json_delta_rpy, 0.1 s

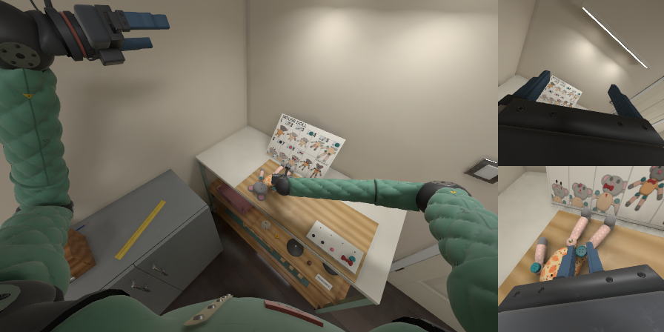R 795 -130 871, 81 -4 -58, -4 -100 0, 21. L 580 248 1557, 76 -64 -7, -57 -73 37, 110. Base. Camera 144 8 1618, 69 5 -72, 7 -100 0

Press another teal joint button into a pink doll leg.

{"right": {"position": {"x": 4.8, "y": 4.0, "z": -1.3}, "grip": 0.00}}
